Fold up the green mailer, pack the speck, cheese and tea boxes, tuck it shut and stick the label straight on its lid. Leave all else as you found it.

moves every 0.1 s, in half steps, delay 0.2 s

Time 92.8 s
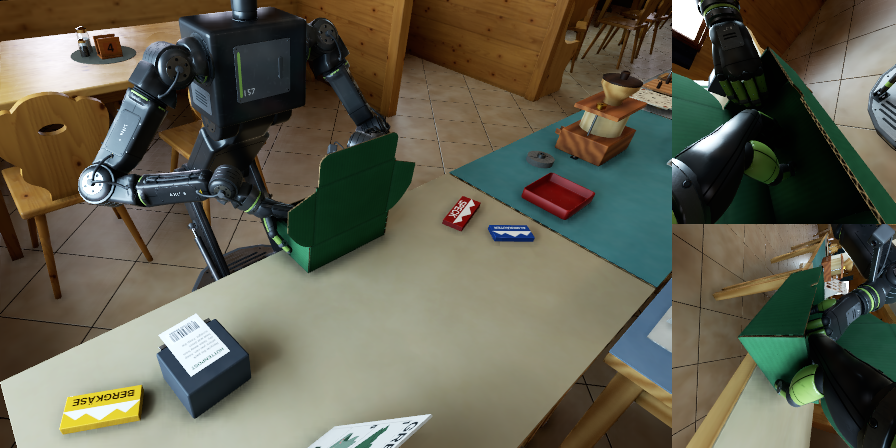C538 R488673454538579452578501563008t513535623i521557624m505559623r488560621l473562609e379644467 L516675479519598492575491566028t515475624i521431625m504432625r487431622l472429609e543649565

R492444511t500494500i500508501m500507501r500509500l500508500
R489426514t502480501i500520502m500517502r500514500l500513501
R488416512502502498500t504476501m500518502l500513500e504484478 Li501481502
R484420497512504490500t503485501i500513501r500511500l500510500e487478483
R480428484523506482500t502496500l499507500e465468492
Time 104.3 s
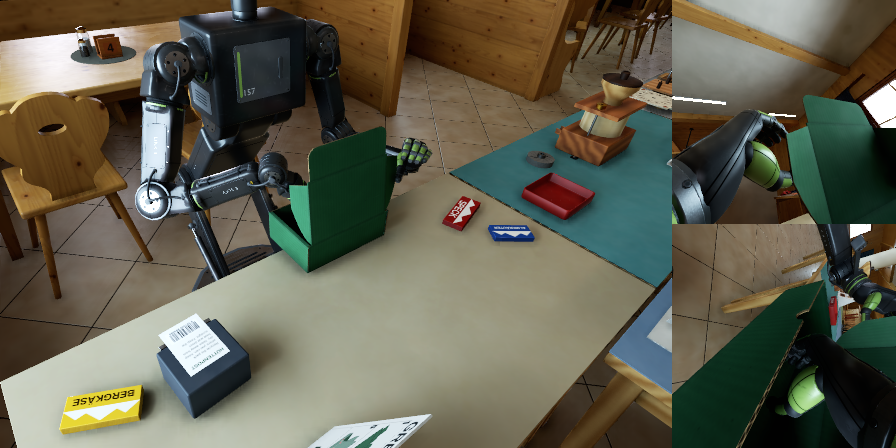C538 R508675469531584456574508567061t515508624i521583626m504586625r488586622l473588609e407655471 L552633489468509406486598514052t513487624i521420626m504420625r487419622l472417609e516663587

Ri507511499 L431484468475504481500
Ri507512499 L447484456475500479500t507498500
L463490447476496477500t506498500
L478496441474496477500t504499500e504496432
Ri507511500 L495504438474496477500t503499500e523490427
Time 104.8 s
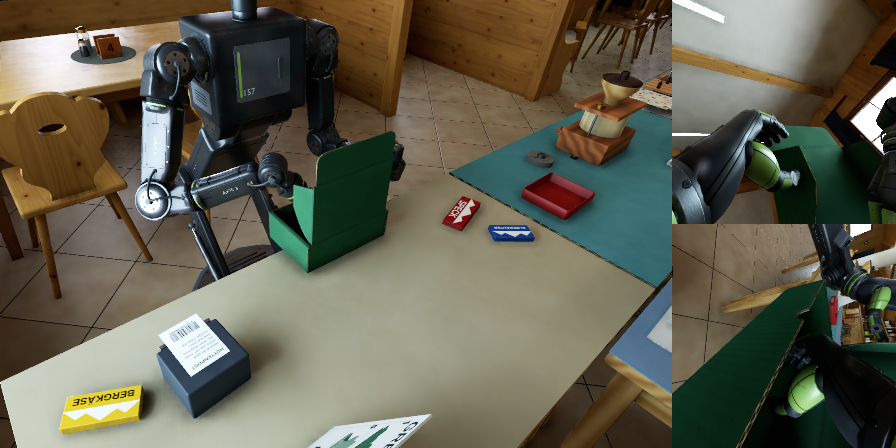C538 R508675469531584455574508567062t515508624i521584625m504586625r488586622l473588609e407655471 L534629484466495406504600493052t515487624i521420626m504420625r487419622l472417609e504666581

L508506441477496480500e536484433
Ri507511500 L509504463486498487500t500500501e529488460
L506502487t498501501
L504502499500500500500t497501501
Lt496502500
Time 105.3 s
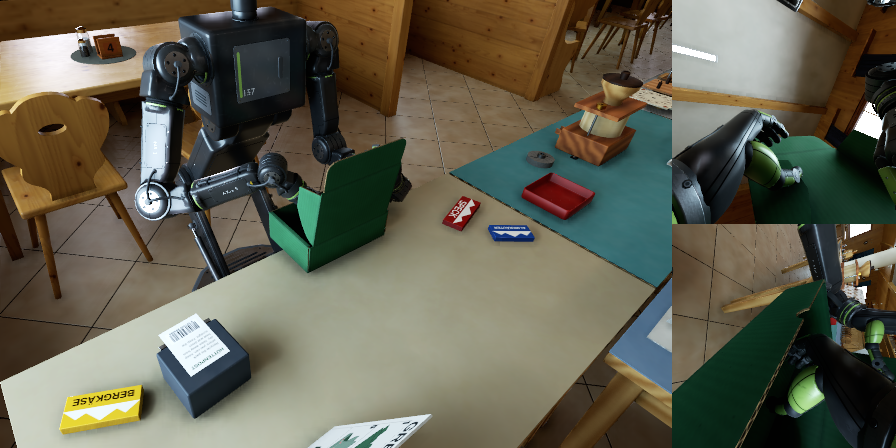C538 R508675468531584456574508567062t515508624i521585625m504586625r488586622l473588609e407655471 L533630471467483407521595475050t519485624i521420626m504420625r487419622l472417609e509663564

Ri506511499 Lt496503500
Lt496503499
Lt496503499
Ri506511500 L502500502502500502500t496503499
L498496524511502508500t496503500e497508540
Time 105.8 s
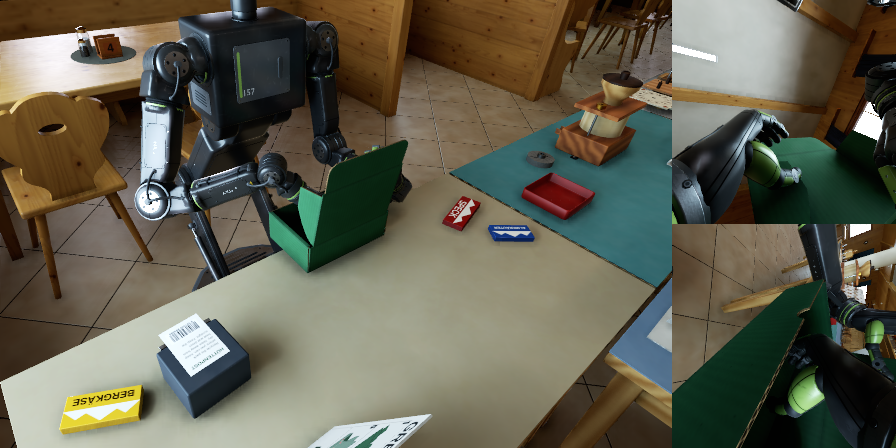C538 R508675468531584455574508567062t515508624i521586625m504586625r488586622l473588609e407655471 L533630471467483407520595475051t517486625i521420626m504420625r487419622l472417609e510663564

L496492546520502516500e490512571
L502496555523502520500e487510577
L513500553523504522500
L526506547523504522500
L537508543523504522500t500499500
